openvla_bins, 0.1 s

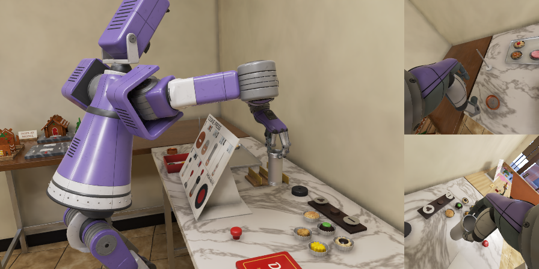R 237 55 1069, 4 96 27, 50 21 -84, 44, tips 16 17 124, 24 75 125, 6 75 125, -10 43 56. L -167 -78 1732, 5 96 27, -50 25 -83, 32, tips 16 -15 109, 16 -79 109, 6 -44 74, -10 -41 66. Base. Camera 559, -4 -96 -26

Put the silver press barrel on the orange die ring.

128 128 128 128 128 128 76 128 131 127 128 127 128 128 126 128 128 128 128 128 128 128 128 128 128 85 128 128 128 128 128 128 128 128 128 128 128 128 132 133 131
